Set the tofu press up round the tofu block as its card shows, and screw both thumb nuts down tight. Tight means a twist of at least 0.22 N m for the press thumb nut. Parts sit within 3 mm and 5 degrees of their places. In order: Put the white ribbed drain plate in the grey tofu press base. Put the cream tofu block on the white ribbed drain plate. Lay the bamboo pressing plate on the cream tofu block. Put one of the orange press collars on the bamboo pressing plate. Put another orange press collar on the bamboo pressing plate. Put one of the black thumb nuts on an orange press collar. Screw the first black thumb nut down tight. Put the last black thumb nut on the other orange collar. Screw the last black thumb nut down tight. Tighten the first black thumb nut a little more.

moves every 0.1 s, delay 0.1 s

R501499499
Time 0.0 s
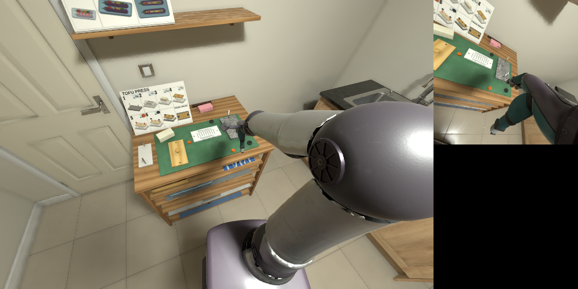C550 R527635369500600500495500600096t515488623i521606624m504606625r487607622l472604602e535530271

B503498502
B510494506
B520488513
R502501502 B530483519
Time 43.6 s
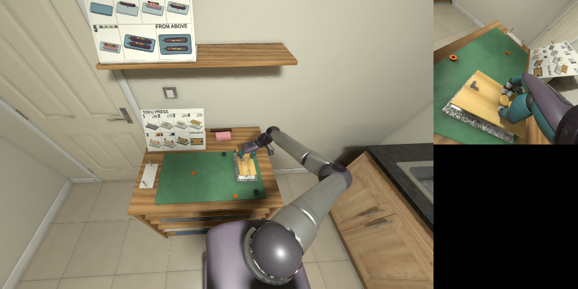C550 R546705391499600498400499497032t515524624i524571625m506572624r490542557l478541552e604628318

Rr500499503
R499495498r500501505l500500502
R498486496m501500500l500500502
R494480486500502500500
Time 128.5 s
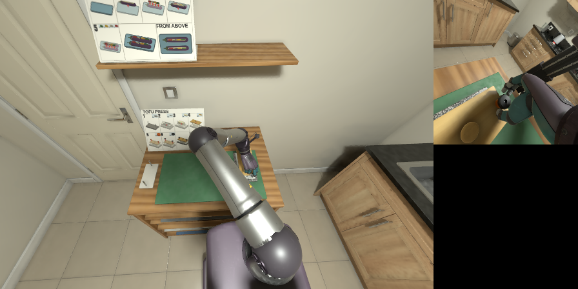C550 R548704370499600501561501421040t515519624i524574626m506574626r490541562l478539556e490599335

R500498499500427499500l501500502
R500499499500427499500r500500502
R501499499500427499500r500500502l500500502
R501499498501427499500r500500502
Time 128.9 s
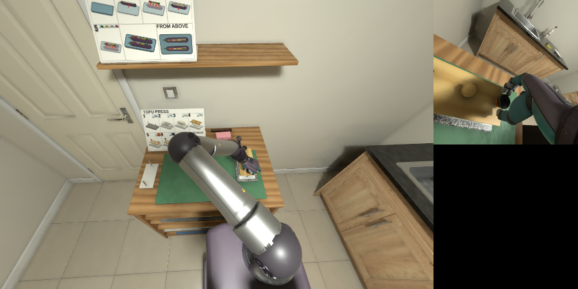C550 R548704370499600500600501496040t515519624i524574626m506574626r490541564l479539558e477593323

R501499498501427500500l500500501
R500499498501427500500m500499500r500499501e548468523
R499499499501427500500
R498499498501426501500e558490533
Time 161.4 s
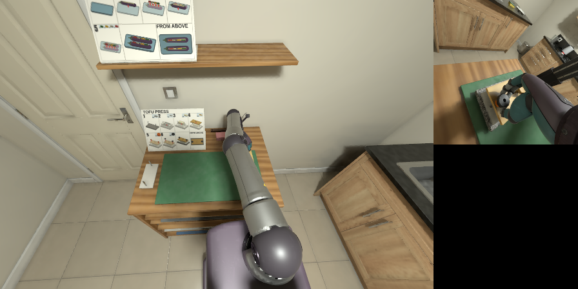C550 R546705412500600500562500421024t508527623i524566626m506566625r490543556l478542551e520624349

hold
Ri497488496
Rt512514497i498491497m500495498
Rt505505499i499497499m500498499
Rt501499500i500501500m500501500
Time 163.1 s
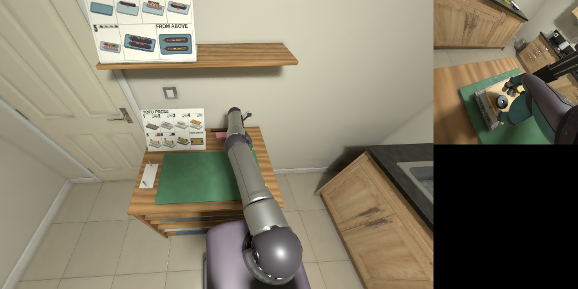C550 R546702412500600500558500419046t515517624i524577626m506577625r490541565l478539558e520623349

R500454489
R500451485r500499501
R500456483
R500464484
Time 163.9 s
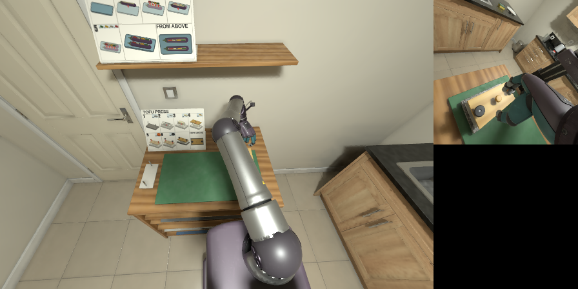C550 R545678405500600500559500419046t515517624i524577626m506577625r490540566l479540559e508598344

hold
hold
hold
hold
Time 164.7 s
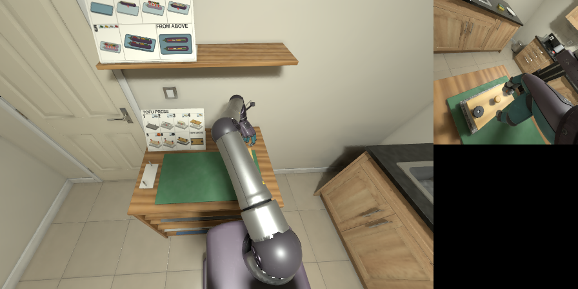C550 R545677404500600500558500419046t515517624i524577626m506577625r490540566l479540559e508597344

hold
hold
hold
hold
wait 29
done
